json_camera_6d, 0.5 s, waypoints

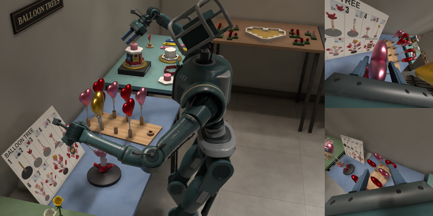R -199 -368 2058, -72 70 2, -42 -46 78, 55. L -368 109 1614, -21 9 97, 67 -71 21, 56. Base. Camera 1217, 1 -86 -51
{"right": {"position": [-0.199, -0.368, 2.058], "rotation": [-0.555, -0.548, -0.626, -0.423, -0.462, 0.780], "gripper": 0.055}, "left": {"position": [-0.368, 0.109, 1.614], "rotation": [-0.708, -0.700, -0.092, 0.673, -0.709, 0.211], "gripper": 0.056}, "base": [0.000, 0.000, 0.000]}

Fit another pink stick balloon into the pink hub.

{"right": {"position": [-0.196, -0.362, 2.060], "rotation": [-0.550, -0.543, -0.634, -0.439, -0.458, 0.773], "gripper": 0.055}, "left": {"position": [-0.366, 0.108, 1.606], "rotation": [-0.709, -0.699, -0.093, 0.671, -0.710, 0.213], "gripper": 0.057}, "base": [0.000, 0.000, 0.000]}
